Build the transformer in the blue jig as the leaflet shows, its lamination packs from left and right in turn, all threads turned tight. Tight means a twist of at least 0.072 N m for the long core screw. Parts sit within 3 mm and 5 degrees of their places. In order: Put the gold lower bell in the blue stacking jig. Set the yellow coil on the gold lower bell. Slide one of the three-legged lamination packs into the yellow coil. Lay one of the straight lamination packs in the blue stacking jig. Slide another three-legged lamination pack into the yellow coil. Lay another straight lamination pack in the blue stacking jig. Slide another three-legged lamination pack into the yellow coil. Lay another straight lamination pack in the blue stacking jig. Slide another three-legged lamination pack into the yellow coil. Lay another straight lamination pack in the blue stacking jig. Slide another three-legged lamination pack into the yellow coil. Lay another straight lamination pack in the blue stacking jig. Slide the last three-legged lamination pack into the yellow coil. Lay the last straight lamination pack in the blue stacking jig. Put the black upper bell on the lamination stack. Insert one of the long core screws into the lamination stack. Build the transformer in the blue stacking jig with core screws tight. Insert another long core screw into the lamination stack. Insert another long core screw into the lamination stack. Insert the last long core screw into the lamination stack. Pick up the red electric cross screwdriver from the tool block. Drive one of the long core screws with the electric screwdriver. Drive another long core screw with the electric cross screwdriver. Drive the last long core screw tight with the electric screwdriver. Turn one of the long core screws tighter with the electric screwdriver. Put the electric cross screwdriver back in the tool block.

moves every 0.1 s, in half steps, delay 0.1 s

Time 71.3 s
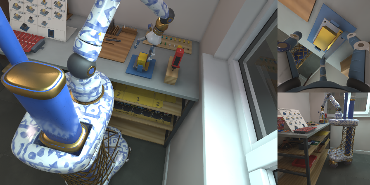C551 R524662457471596506593529479115t500429647i556528648m444527648e484556420

R500566500
R500552500
R502528499
hold
hold
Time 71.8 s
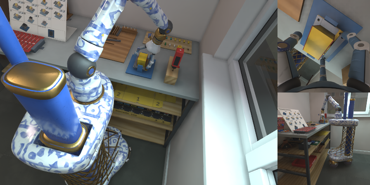C551 R525673457471596506593529478115t500429647i556528648m444527648e488561424

hold
R494506502
R491516504500498500500
R492516503
R497510502
R497504499
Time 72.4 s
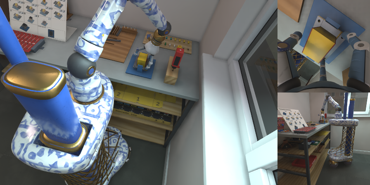C551 R523676457471596506593529479115t500429647i556528648m444527648e488562425

R497502499
R498500501
R498500501
hold
hold
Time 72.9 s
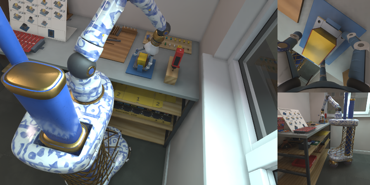C551 R523676458471596506593529479115t500429647i556528648m444527648e488562425

hold
hold
R499500498
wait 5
R500502500
hold
hold
hold
R498500501
hold
hold
hold
Ri507504500m493504500
Ri508505499m492505499
